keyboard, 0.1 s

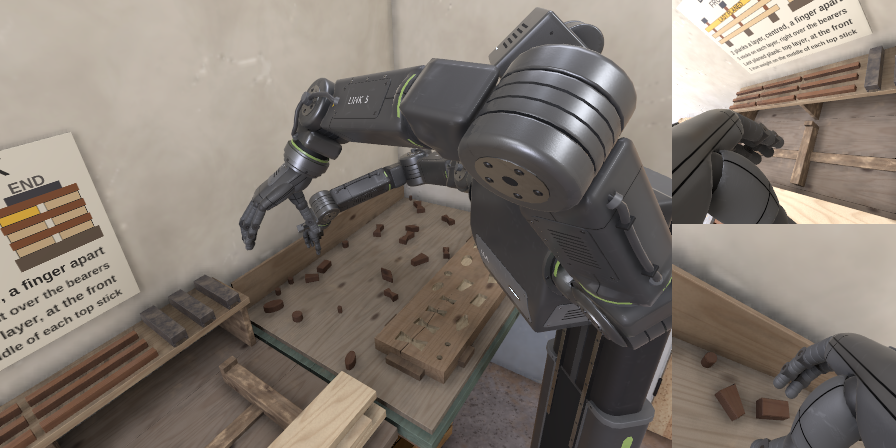R -145 659 1078, 0 100 -1, -48 1 88, 43, tips 13 11 105, 20 67 106, 5 67 105, -8 33 56, -18 33 50. L -117 299 543, 0 100 0, 100 0 10, 81, tips 13 10 103, 18 -89 104, 3 -90 105, -11 -90 102, -24 -88 86. Base. Camera 837, -5 47 88, 99 11 0

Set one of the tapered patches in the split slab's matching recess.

R> a5 f17 w8 e4
